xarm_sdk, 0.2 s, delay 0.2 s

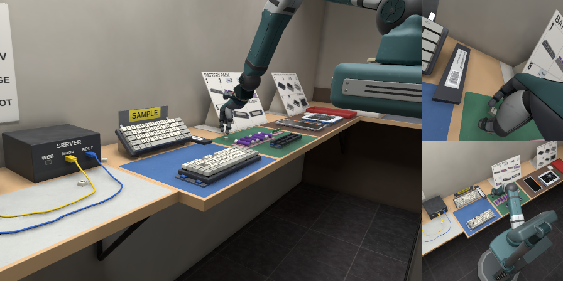R 642 -242 872, 3 7 -100, 87 -50 -1, 16, tips 15 25 125, 15 68 125, 6 44 74. Camera -23 775 1138, 56 -79 -25, -80 -59 6
arm.set_servo_cartesian([641.7, -242.0, 872.0, -179.5, -4.3, 59.9])
arm.set_gripper_position(138)
arm.move_thumb(15.1, 25.4, 124.6)
arm.move_index(15.5, 68.3, 125.4)
arm.move_middle(5.9, 43.7, 74.5)

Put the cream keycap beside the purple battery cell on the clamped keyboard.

arm.set_servo_cartesian([658.0, -284.1, 842.5, -180.2, -4.1, 58.0])
arm.set_gripper_position(135)
arm.move_thumb(15.8, 25.7, 124.6)
arm.move_index(15.3, 68.6, 125.4)
arm.move_middle(5.8, 43.7, 74.5)
